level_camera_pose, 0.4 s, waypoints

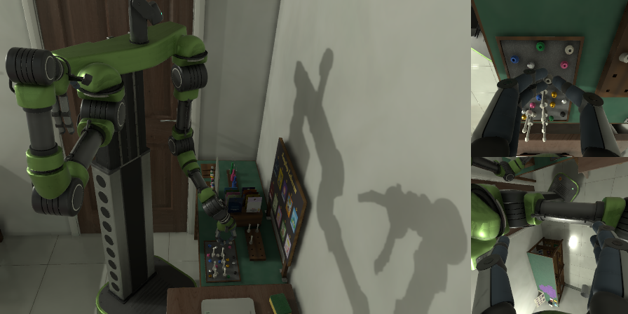R -393 497 907, 1 90 43, 8 43 -90, 126, tips 0 -75 146, 12 74 147, -12 74 147. L 76 1380 1288, 0 100 0, 100 0 2, 6, tips 0 13 145, 12 -11 147, -12 -10 147. Base. Camera 2165, 5 56 82, 100 -9 0
R402624477501590543508543410126t500500500i500500500m500500500 L519845572500600500600500502006t500500500i500500500m500500500 B500500500

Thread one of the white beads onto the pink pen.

L520820587485599507598513517004i500501499m500502499
